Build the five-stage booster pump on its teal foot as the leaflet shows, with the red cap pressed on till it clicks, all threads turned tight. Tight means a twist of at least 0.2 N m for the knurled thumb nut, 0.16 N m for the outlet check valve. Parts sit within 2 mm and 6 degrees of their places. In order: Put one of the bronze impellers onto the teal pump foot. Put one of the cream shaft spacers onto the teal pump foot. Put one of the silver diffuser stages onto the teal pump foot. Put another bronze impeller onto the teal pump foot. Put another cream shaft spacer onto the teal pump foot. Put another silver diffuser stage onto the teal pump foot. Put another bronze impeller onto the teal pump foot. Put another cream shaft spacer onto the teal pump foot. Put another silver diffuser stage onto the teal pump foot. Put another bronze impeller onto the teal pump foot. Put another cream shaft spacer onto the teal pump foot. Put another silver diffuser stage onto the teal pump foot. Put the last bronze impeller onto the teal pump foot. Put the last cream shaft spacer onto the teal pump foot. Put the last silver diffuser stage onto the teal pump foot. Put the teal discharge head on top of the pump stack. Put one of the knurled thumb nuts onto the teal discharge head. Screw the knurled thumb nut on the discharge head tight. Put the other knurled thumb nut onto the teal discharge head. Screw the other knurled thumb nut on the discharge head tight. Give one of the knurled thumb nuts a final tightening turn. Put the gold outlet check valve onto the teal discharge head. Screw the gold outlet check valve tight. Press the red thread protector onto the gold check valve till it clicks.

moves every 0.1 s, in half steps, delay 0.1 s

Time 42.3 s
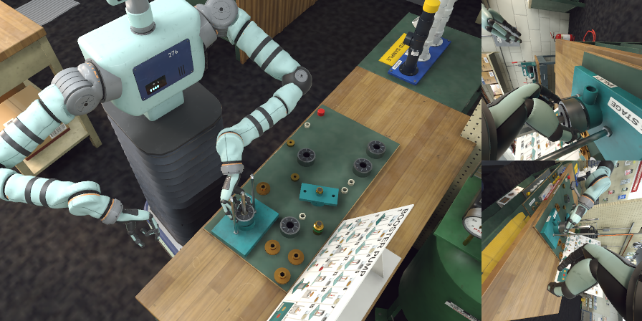C553 R424744367525582448590499543016t512520604i513559606m505536562e323704399 L484763398554572458562499579035t513493605i513428606m505462553e528717484

hold
hold
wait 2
Rt500495500i499505500 Lt501487499i501513499
Rt500489500i499510500 Lt500501500i500501500
Rt500488500i500512500 Li500499500
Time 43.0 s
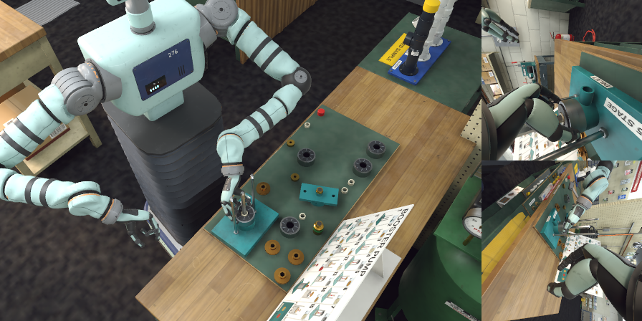C553 R424744367525582448590499543019t512517605i513562606m505536563e323704399 L484764398554572458562500579036t513493605i513427606m505462553e527718484

Lt500502500i500499500
Lt500502500i500499500
Lt500503500i500499500
hold
Lt500504500
R510498511500498500500 L496494507
R527500525498496499500 L487490513t500505500e499496497
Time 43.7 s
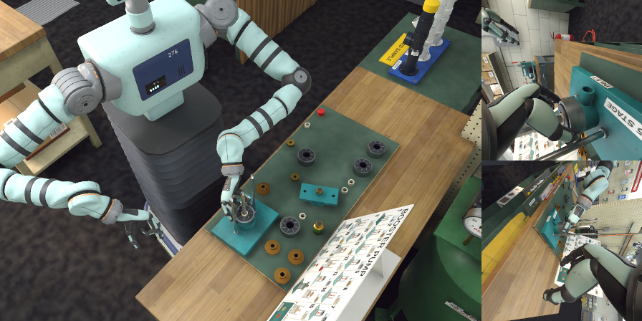C553 R424744367525582448590499543035t512507605i513572606m505537563e323704399 L484764398554572457562500578038t513494605i513425605m505462553e527718484

R547504542498492499500 L480482525
R564508557498490499500 L476470544m500501503
R575510566497488498500e563570480 L496470561500496500500t500500499m500500505
R578508568497486498500e573574483 L537480571500490500500t500499500m500500505
R580508569498486496500 L565490578500488500500m500500505
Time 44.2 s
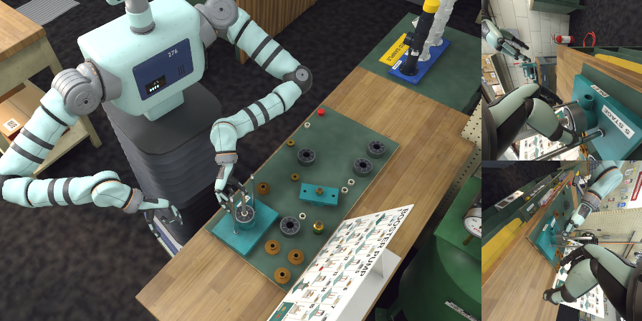C553 R438747379529581449587500549035t512507605i513572606m505537563e334716395 L481759406555572458561500579042t513499605i513424605m505463555e529718488

R580510569498486496500 L573494581502488501500m500500504
R578514568497486498500 L570496581502488501500m500501504e542474590
R575518566497486498500 L567500582500488500500e535472593
R573522565498486496500 L564508585500488500500e527474600
R573526565499486497500 L559512589500488500500e518474602
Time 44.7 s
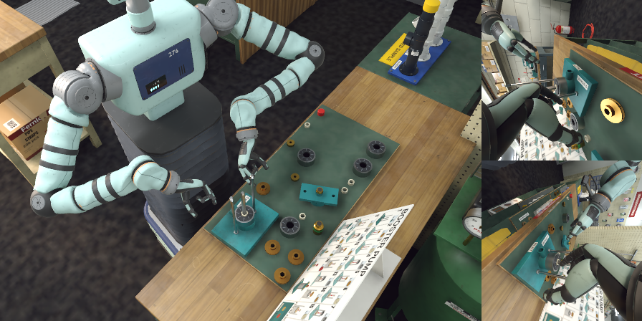C553 R460751397538578451580500560035t512507605i513572606m505537563e356733393 L499758428558573464553500585041t513498605i513424605m505464562e540713511

R572530564498486499500 L556514589502488501500
R571534561497486498500 L554518588502488501500
R571536561498486496500e568534534 L553518590500488500500
R569538560498486496500e566530537 L553518590500490500500
R567540559498486496500e566522534 L553518587502490501500
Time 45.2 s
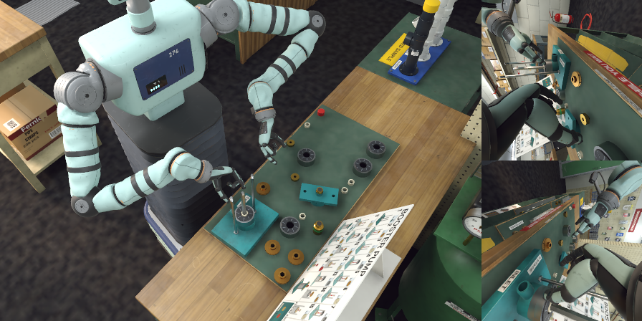C553 R481760414545577454571500570035t512507605i513572606m505537563e378744400 L515763452561574470543501590041t513498605i513424605m505464562e542704540

R567538559498486496500e565514532 L553518587500488500500
R560534552499488497500e558508528 L553518587500488500500
R545524538499490497500e543504521 L553516587502488501500
R526516523 L551516586502488501500
L549516585501488498500
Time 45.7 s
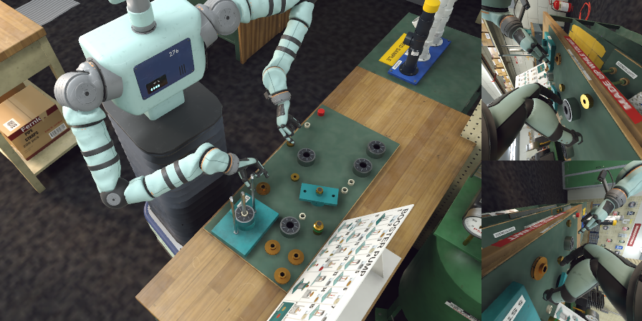C553 R498770428552575458563500577035t512507605i513572606m505537563e394748408 L529768474563574476535501594041t513498605i513424605m505464562e537689560

R497498501500500500500 L544514575501490498500
L532510559500492500500
L521506538
hold
L501498503
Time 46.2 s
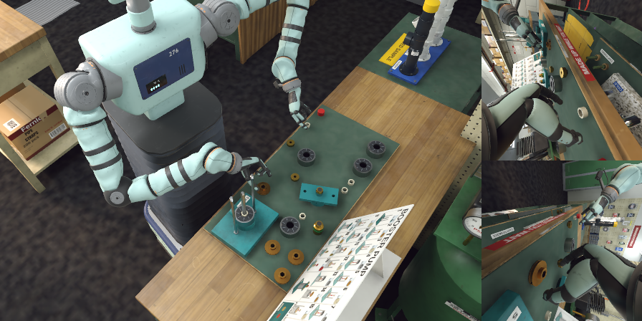C553 R500771430552574458562500578035t512507605i513572606m505537563e395748409 L541772494564575482526501596041t513498605i513424605m505464562e532680568

hold
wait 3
R498498499
R498498496 L497496498
L496496495
hold
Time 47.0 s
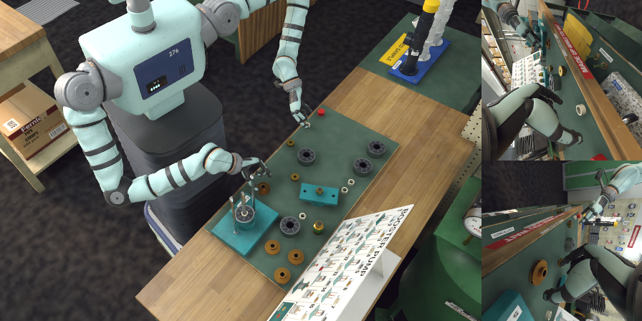C553 R500771429552574458562500578035t512507605i513572606m505537563e395748408 L541772495564575482526501597041t513498605i513424605m505464562e532680568

hold
hold
R493512500
R491524499
R494524499
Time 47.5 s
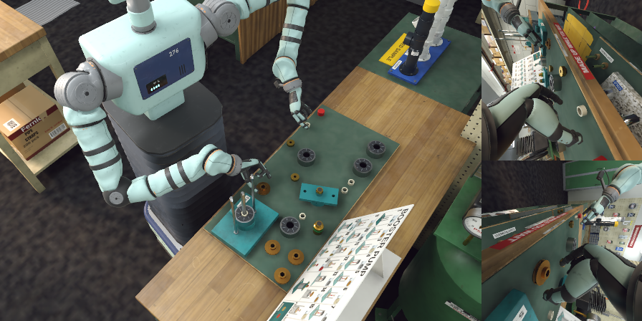C553 R499773429552574458562500578035t512507605i513572606m505537563e394748409 L541772494564575482526501597041t513498605i513424605m505464562e532680568

R496522500 L497496501
R496520500
R497516501
hold
R497500501
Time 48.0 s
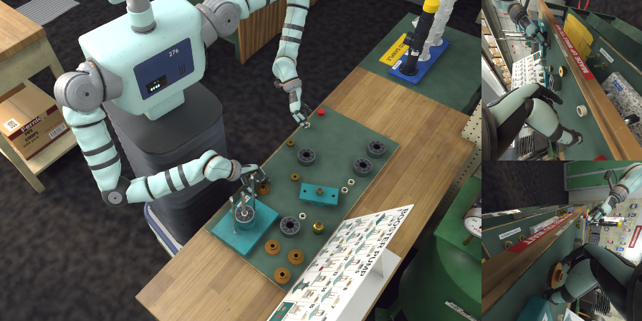C553 R499779429552574458562500578035t512507605i513572606m505537563e393750410 L541772494564575482526501597041t513498605i513424605m505464562e532680568

R497498501
hold
Ri500501499
hold
Rt500503500i500499500
R499498502t500505500i500494500
hold
Rt501505500
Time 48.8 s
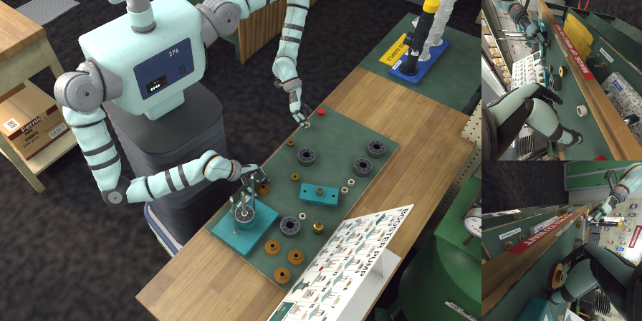C553 R499779429552574458562500578033t512509604i512571605m505537563e393750410 L541772494564575482526501597041t513498605i513424605m505464562e532680568

Rt501504500i501495500
R497498501t501504500i501495500
Rt501504500i501500500
Rt501502500i501498500
Rt501508499i501491499m500500498
Rt501514498i501485498m500500497
R497494501t502516497i502483497
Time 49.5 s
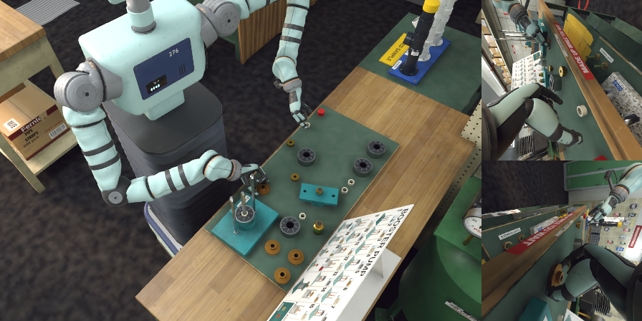C553 R499779429552574458562500578026t512513604i513566605m505537562e393750410 L541772494564575482526501597041t513498605i513424605m505464562e532680568

R497478501t502517497i502483497m500500497
R496456500t501512498i501488498
R484430495t500507499i500492499m500500497
R467410492t500508499
R455402489t500510499i501490499m500500497
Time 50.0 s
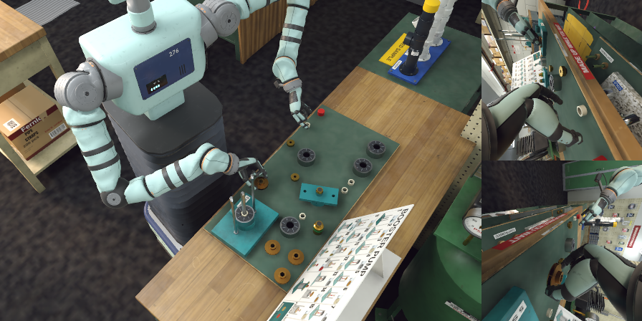C553 R498771429552574458562500578025t513513604i512565605m505537558e393748408 L541772494564575482526501597041t513498605i513424605m505464562e532680568

R451400489t501512498i502488498
R449400488t501514498i502486498m500500498e489476463
R448402485t501516497i502485497m500500498
R453406474t500517497i501483497m500501498
R460412458
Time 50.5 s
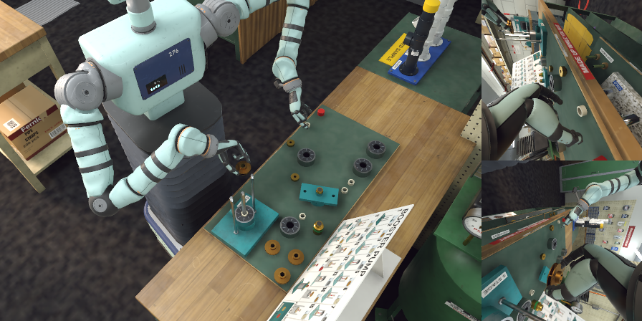C553 R484742425553574458562500578025t513514604i513565605m505537554e389741397 L541772494564575482526501597041t513498605i513424605m505464562e532680568

R475430432
R490452411t501517497e473454459
R502470406e477468472
R512482414500502500500
R519494437
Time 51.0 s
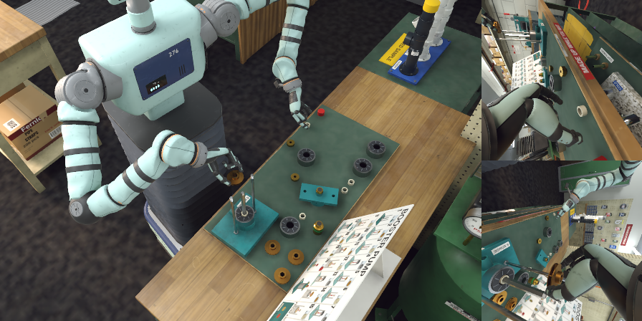C553 R480729404552575459562500578025t512514604i512565605m505538553e384729385 L541772494564575482526501597041t513498605i513424605m505464562e532680568

R523502462
R515502483
hold
hold
hold
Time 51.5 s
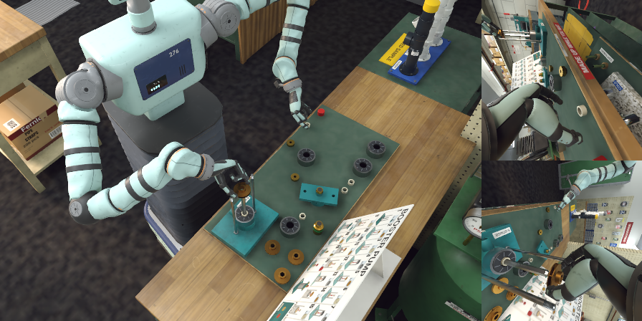C553 R485729397552575458563500578025t512514604i512565605m505538553e385726383 L541772494564575482526501597041t513498605i513424605m505464562e532680568

R496498500
hold
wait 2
R497502501499496497500 Lt500497500i500505500
R499510502499492497500 Lt500491500i500511500
R499514502 Lt500491500i500511500
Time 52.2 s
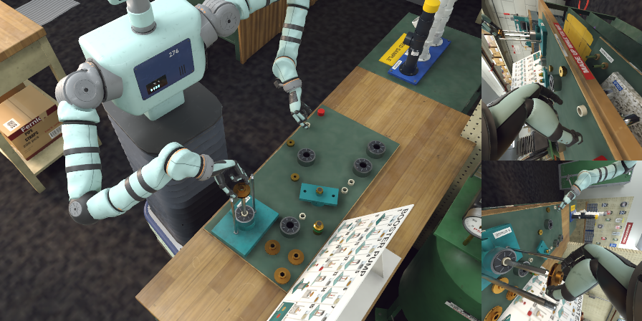C553 R484730397553574459562500579025t512514604i512565605m505538553e384727384 L541772494564575482526501597040t513497605i513425605m505464562e532680568

R497518501498498499500 Lt500491500i500510500
R496524502 Lt500492500i500505500
R496532502 Lt500501500i500504500
R497546501e490530524 Lt500493499i501511498m500500499
R497560501e489536531 Lt500497500i500501500m500500501
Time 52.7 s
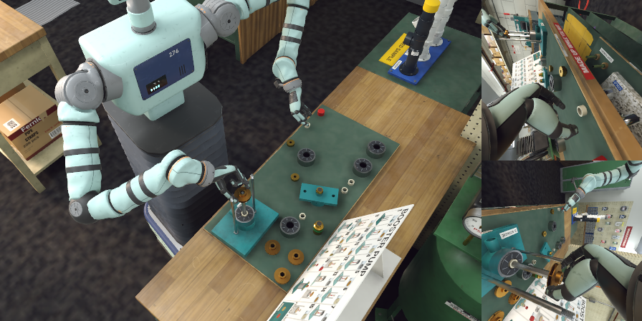C553 R485737397555573459560500580025t512514604i512565605m505538553e382731386 L541772494564575482526501597022t513486605i513438606m505464562e532680568

R497566501e488536532 Lt500492499i500505499m500499500
R499566502e489532531 L497500501t500499500i500495501m500500501
R497560501500500500500e489526526 L496508502501498498500i500496500
R497550501t500517497i503483497e491520523 L495518501
R497534501e495514516 L495520501
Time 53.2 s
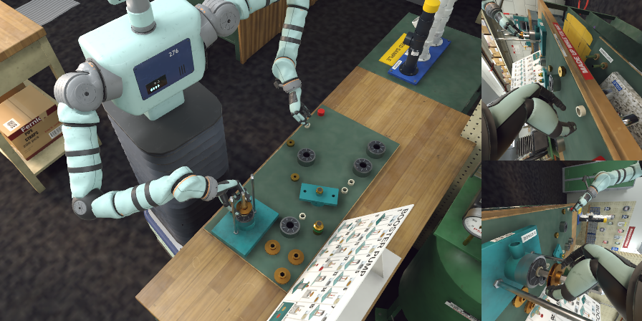C553 R485754397555573460559500580025t512514604i512565605m505538553e379740394 L541773495565574483526500597016t513481605i513441605m505464562e532681568

R497518501 L497518501
R497506501 L497516501
L497512501
L497506501
hold
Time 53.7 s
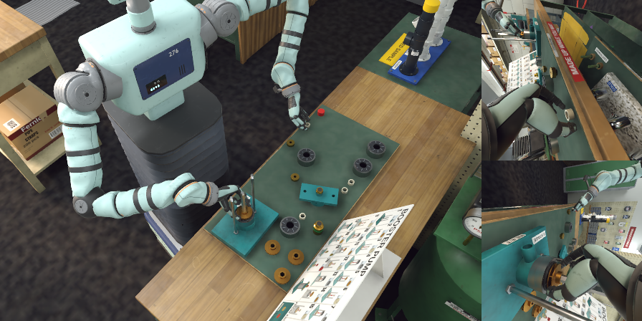C553 R485760397555573459559500580025t511514604i514564605m505538553e378742397 L541779495565574483525500597018t513482605i513439605m505464563e533687567

hold
Rt502513498i501487498 Lt500497500i500502500
R495498504t500504500i500496500 Lt500494500i500507500
R489494507t500499500i500501500 Li500509500
R480488514t500499500i500501500 Lt500495500i499504500
R460476520t500499500i500502500 Lt500495500i500504500
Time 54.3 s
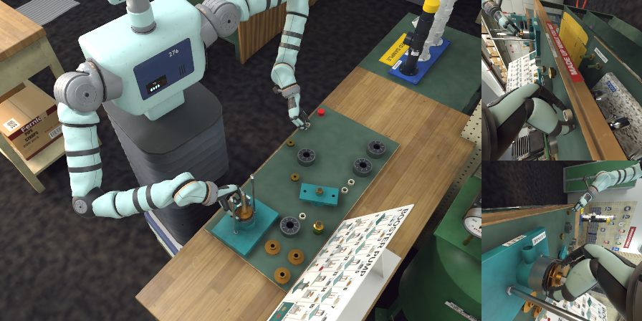C553 R484760398554574460560500580027t510512605i513565606m505538553e377742397 L541779495565574483525500597011t512478605i513444605m505464563e533687567

R440466518502504501500t500497500i500503500m500500501 Lt501497499
R426468491503512502500t501496500i500504500m500499504e437488500 Lt501491498i501509498m500500498
R417476460505520503500t502497500m500498506e424482499 Lt501493498i501508498m500500497
R413480446505522503500m500499506e418472497 Lt500493498i501508498
R413480443505524503500m500500505e417466499 L498494499t500492498i501508498m500500497
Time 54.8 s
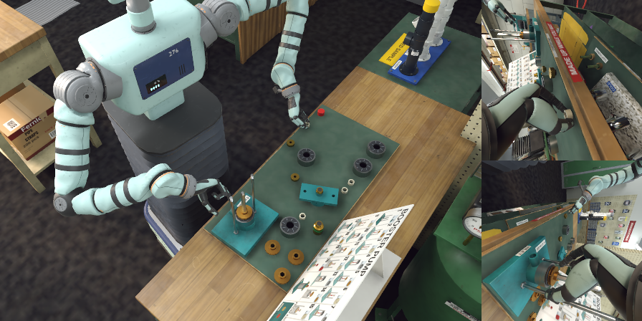C553 R468753397550575457566499575031t511509604i513569606m505536557e363739397 L541779495565574483525500597006t513474604i513448605m505464561e533687567

R413480443504524505500e419462503 L498478499t501492498m500500497
R414480442504524505500i499500500m500501502e421458507 L495460497
R414478442504524505500e424454511 L476454474500502500500m500500497
R411480442505524503500m500500501e425452516 L455456450500506500500
R413480443505524503500e430450519 L440466432500510500500e519526472
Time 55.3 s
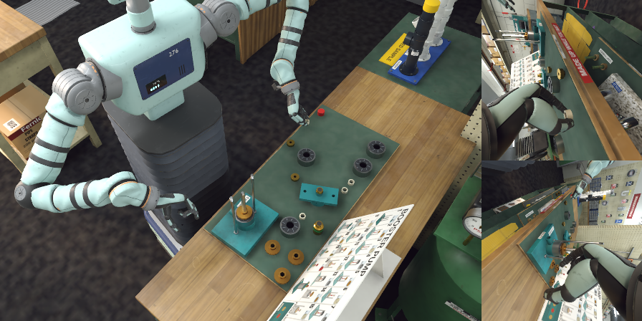C553 R444748381537579451581499559032t512508604i513570606m505537562e341728398 L538773492565574483526500597006t512474604i513448605m505464557e533683567

R419480445504522505500e439452520 L434476423500510500500t501493498i501507498m500500498
R434482454502518504500 L433480421500510500500i501506498
R452488467502514504500 L433480421500510500500m500499498
R473492484501508503500 L435480426500510500500e505586456
L440482432500510500500t501491498i501508498e473618486
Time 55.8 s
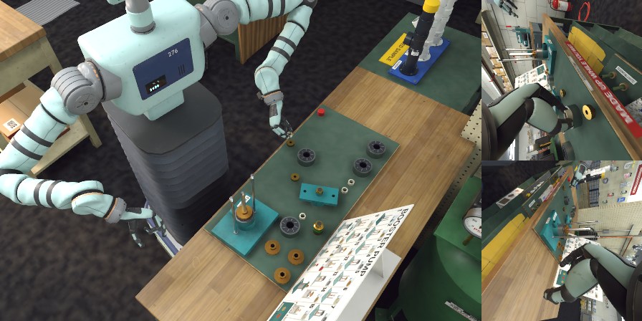C553 R425745368526582449590499544032t512508604i512570606m505537562e326717403 L521766471563574478534499594006t512474604i513448605m506463554e538696556

L443482436500508500500t502489497i502511497e459628483
L439480431497508501500t501487496i502513496e471610448
L434480423497510501500t501487496i502514495e481588414
L433480421498510499500t501488496i502512495e482572398
L432476420500510500500t502490497i502510496
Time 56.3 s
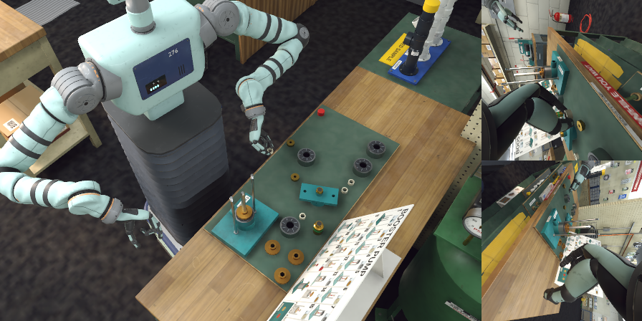C553 R423744368524582448591500542032t512508604i512570606m505537562e325717403 L504762451561575472542500591005t512474604i513449605m506463553e532726543

L436470420500510500500i502509497
L443462420500512500500t502486496i502512496
L452452420497512501500t502484495i502514495
L463442422497512501500i502515495
L473434424500510500500e496472402
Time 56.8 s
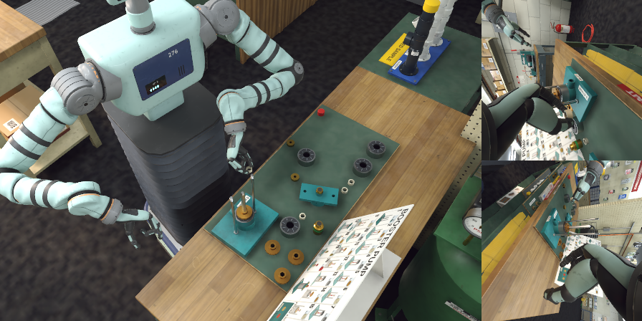C553 R423744367524582448591500542032t512508604i512570606m505537562e325716403 L488753428558574466551499586005t513473604i514449605m506463553e525736513

L482428424500510500500
L488424426499510502500t502486495i502514495
L491428429499510502500t501488496i501512496
R501496503 L495434434497510501500t501489497i501511497
L504452446497508501500t501490497i501510497
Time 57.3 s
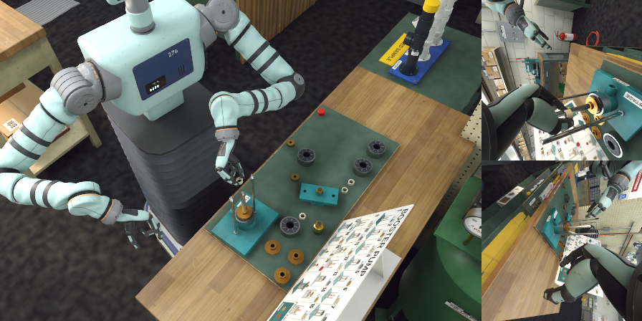C553 R423744367524582448591500542032t512508604i512570606m505537562e325716403 L483737408555575462558499581005t513473604i514449605m506463553e523726488

L516478461
L521496477t501492498i501508497
L513498494t501494499i501506498
Lt501495499
Lt501492498i501507498
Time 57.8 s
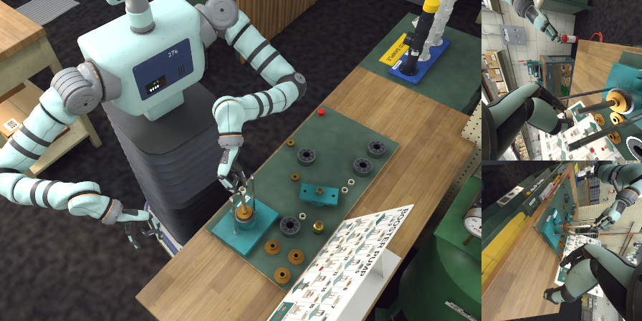C553 R424744367525582448591500542032t512508604i512570606m505537562e325716403 L485729396553575459562500579006t512474604i513448605m506463553e524720482

hold
Lt501490498i501508498
hold
L501498503
Lt501494498i501507498
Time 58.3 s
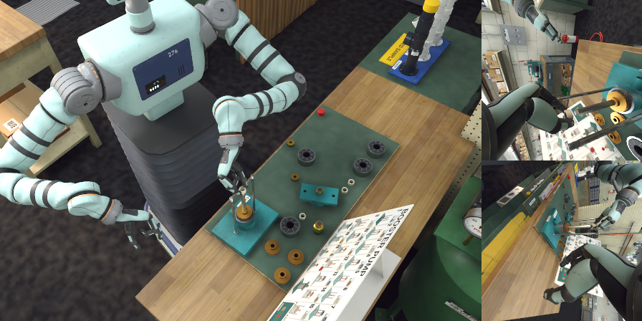C553 R423744367525582448591500542032t512508604i512570606m505537562e325716403 L485729396553574459562500579006t513473605i513448606m506463553e524720482

Lt501496498i501506498m500500501
Lt501497499i501505499m500500502
Lt500497499i500503499m500500503
Lt501492498i501506498
R501496505 L501496505t500490497i501509497m500500501
Lt501489497i502510497m500500498
Lt501486496i502513496
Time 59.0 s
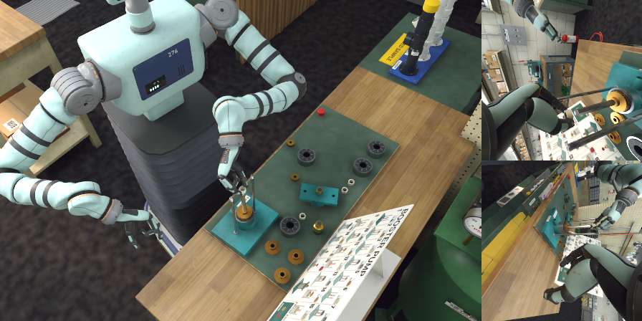C553 R424744367525582448591500542032t512508604i512570606m505537562e325716403 L485729397553574459562500579006t513474604i513448605m506463556e524720482

Lt502485495i503514495
R501498503 Li502514495m500500499
L501498503t501488497i501512496
L501506503t501489497m500499499
L500514504i502511496
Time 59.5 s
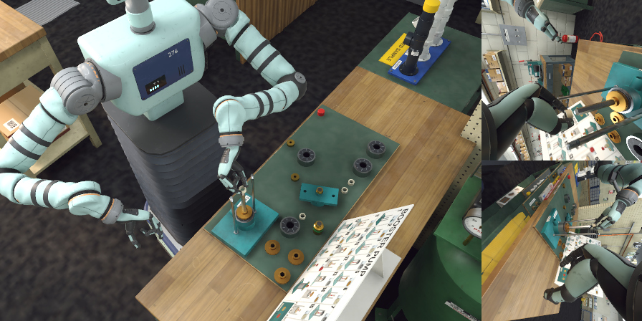C553 R424744368525582448591500542032t512508604i512570606m505537562e325717403 L485729397553574459562500579005t513473604i513449605m506463554e524720482

L498518503497500501500t501490497i501509497
L498522503t501492498i501508498
L501534503
L501548503i501508498
L501560503t501494498i501507498
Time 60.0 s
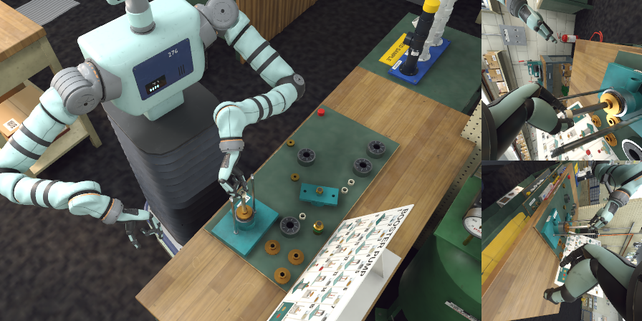C553 R424744368525582448591500542032t512508604i512570606m505537562e325717403 L485736397552574458562501579006t512474604i513448605m506462553e523724485

L501566503t501495499i501505498m500501501
L501560503t501496499i501504499m500501502
L500550504m500501503
L500536504t501491498i501508498
L501518503t501490497i501511496m499500500
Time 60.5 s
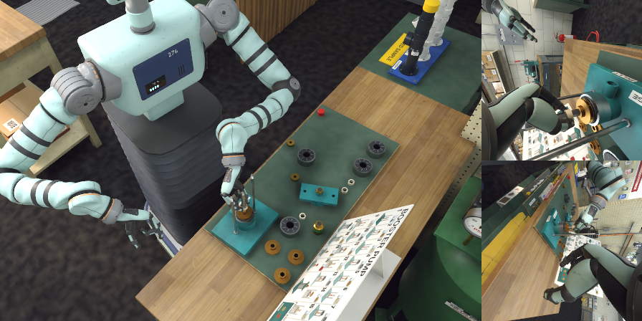C553 R424744368525582448591500542032t512508604i512570606m505537562e325717403 L485752397553574458562501579006t513474605i513448605m506463554e520731490

L501506503i501510497m500499498
Lt500492498i501509497
hold
L501498503t501491497i502510497m500500499
hold
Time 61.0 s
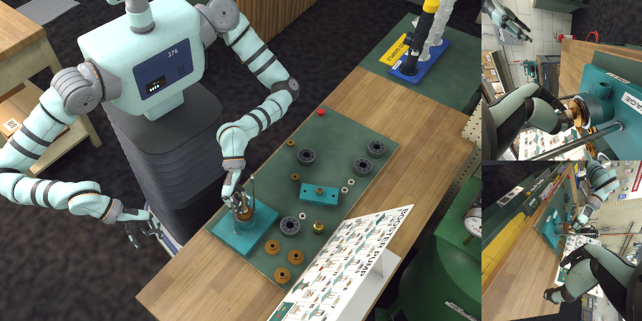C553 R424744368525582448591500542032t512508604i512570606m505537562e325717403 L485756397553574458562501579006t512474604i513448605m506462554e520733491

hold
Lt500496499i500505499
L497496505t500500501i499500500
L492492509t500501500i500499500
L486488515t500502500i500499500
L475480530t500502500i500499500
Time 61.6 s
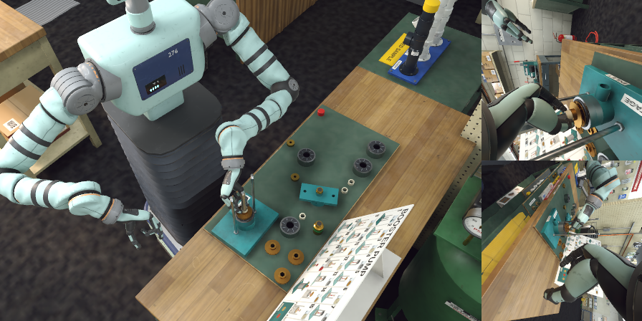C553 R424744368525582448591500542032t512508604i512570606m505537562e325717403 L484755398553574458562501579008t512475605i513447606m506462553e520733491

L473474545t500504500i500496500m500500502
L504486560502498501500t501509500i500490500
L541504571500494500500t501514500i500486500m500501506
L561514574500494500500t500512500i500488500m500500505
L567514570501494498500m500500505
